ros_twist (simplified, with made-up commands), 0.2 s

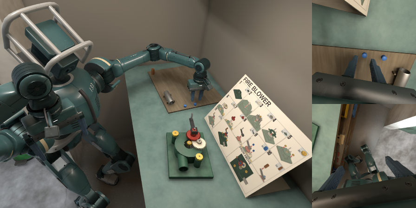R 277 -221 303, -1 0 -100, -35 -94 0, 110. L 500 428 55, 1 -1 -100, -82 -58 0, 33. Base. Camera 642 -398 733, -32 67 -67, 90 43 1

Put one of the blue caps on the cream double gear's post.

right_twist: {linear: {x: 0.000, y: 0.000, z: 0.000}, angular: {x: 0.00, y: 0.00, z: 0.00}}
right_gripper: {position: 0.110}
left_twist: {linear: {x: 0.005, y: -0.005, z: -0.085}, angular: {x: 0.05, y: 0.04, z: 0.00}}
left_gripper: {position: 0.030}
cmd_vel: {linear: {x: 0.000, y: 0.000}, angular: {z: 0.00}}
